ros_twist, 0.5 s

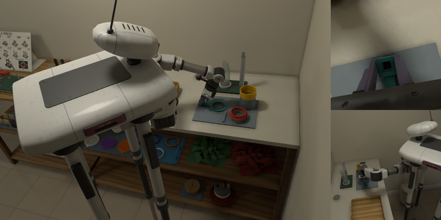R 583 260 35, -33 34 -88, 72 69 0, 31. Base. Camera -76 -905 1104, 27 72 -64, 89 -44 -12

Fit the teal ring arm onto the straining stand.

twist: {linear: {x: 0.020, y: 0.002, z: 0.077}, angular: {x: 0.00, y: 0.00, z: -0.22}}
gripper: {position: 0.000}
cmd_vel: {linear: {x: 0.000, y: 0.000}, angular: {z: 0.000}}
